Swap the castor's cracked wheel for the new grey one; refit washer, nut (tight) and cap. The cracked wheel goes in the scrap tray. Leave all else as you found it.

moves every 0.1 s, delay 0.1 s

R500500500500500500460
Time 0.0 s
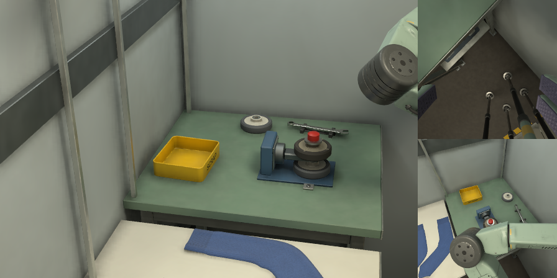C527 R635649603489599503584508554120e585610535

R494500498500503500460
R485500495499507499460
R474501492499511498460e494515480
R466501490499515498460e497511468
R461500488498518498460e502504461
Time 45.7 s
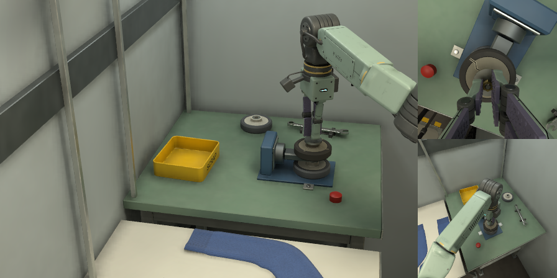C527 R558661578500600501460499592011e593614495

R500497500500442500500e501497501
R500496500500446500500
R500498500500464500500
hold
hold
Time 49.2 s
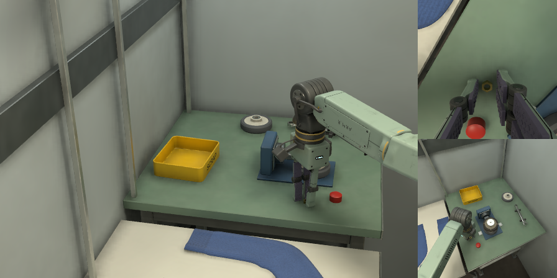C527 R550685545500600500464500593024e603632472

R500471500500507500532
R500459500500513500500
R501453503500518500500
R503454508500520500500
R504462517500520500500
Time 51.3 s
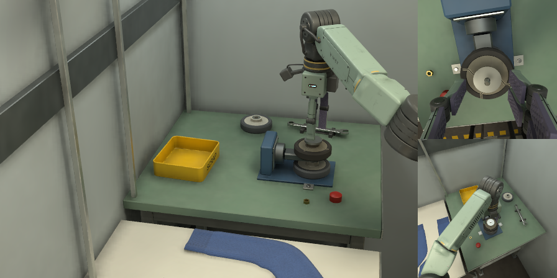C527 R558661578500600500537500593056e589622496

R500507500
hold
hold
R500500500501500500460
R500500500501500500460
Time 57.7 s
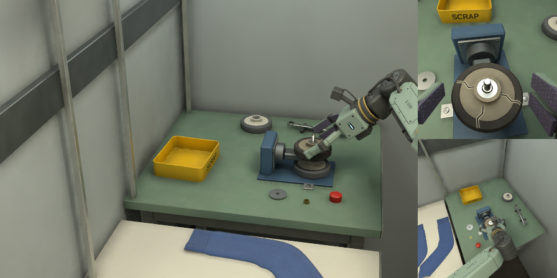C527 R558670578431567528538499593105e606629470

R500500500500500500460
R500500500500500500460
R500500500500500500460
R500500500500500500490
R500500500500500500490
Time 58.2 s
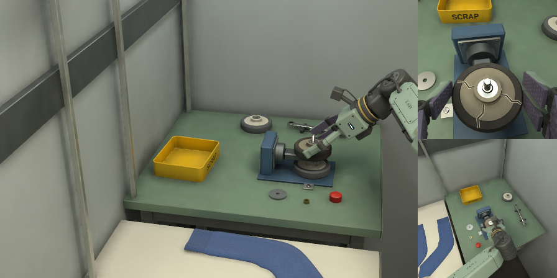C527 R558670578431567529538499593088e606629470

R500500500500500500490
hold
hold
hold
hold
R500490500
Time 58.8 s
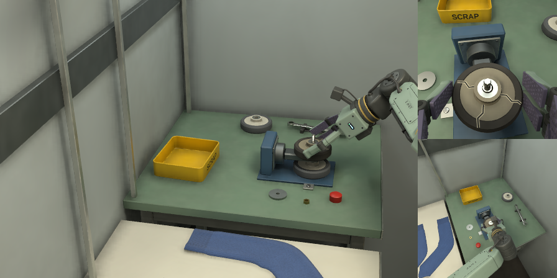C527 R558670578431567528538499593087e606629470

R500480500
R500472500
R499470500
R491471501
R481473503
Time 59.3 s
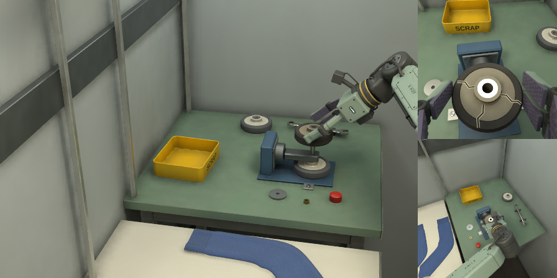C527 R557657578431567528538499593087e607624471

R464483506
R452494509
R445500510
R445500509500499501500
R444500509
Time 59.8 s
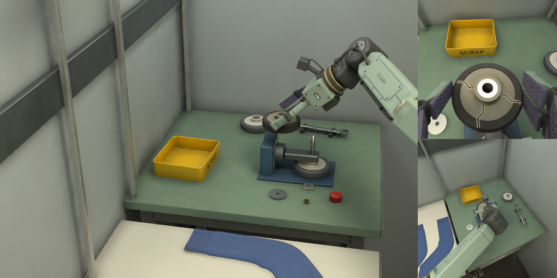C527 R533653582432567528537499593087e600624479

R444500509
R443500510
R444500510
R444500510
R445500509
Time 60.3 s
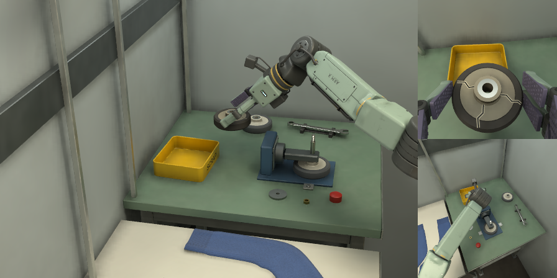C527 R504653587432567528537499593087e590628492

R444503509
R447509509500499501500
R461522507
R476532504
R489531502
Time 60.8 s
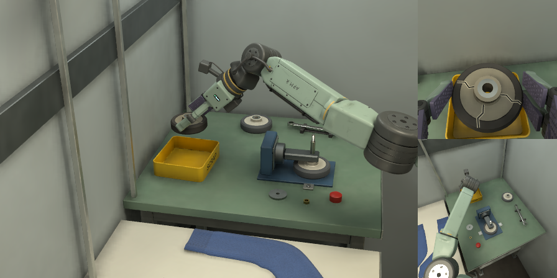C527 R482660590431567527536500593087e582634506

R497522501
R501511500
R501504500
hold
R500500500
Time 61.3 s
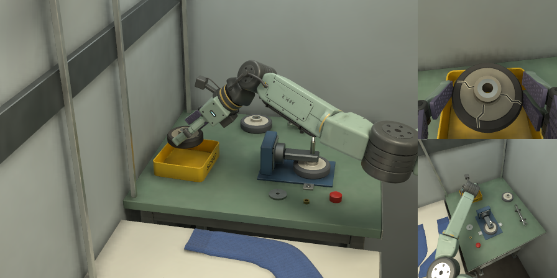C527 R481667591431567527536500593087e582637506

R500501500
R500507500
R500516501
R500525501
R500528501
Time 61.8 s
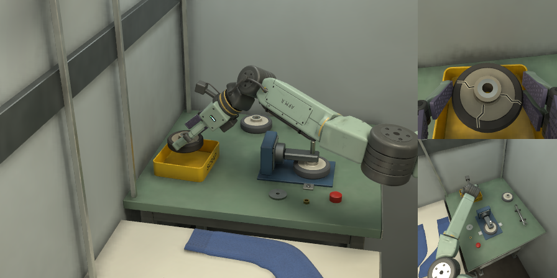C527 R481673591431567527536500593087e581640506

R500525500
R501520500
R501515499
R501510500
R500505500
